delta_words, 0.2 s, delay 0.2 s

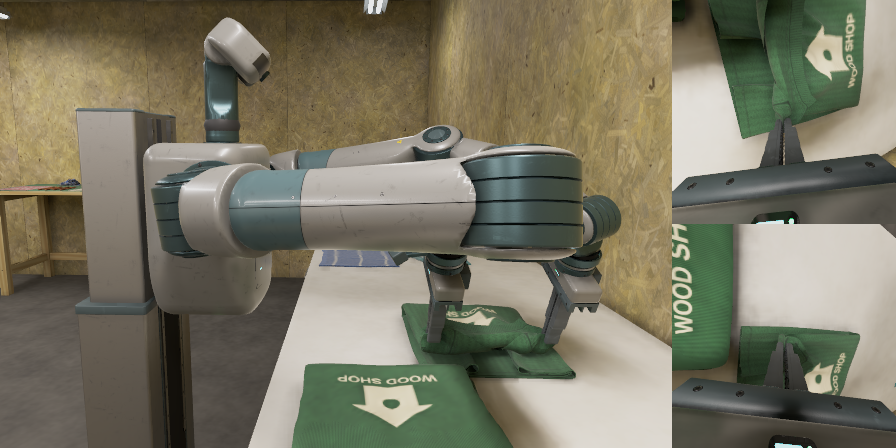R 187 352 877, 0 91 41, 1 -41 91, 4. L 408 352 872, 1 91 41, 1 -41 91, 4. Base. Camera 1206, 0 16 99, 100 0 0

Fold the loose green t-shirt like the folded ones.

R left 1 down 10 near 3 tipaway 1 close 4 L down 10 near 2 tipaway 1 close 4 B500500500
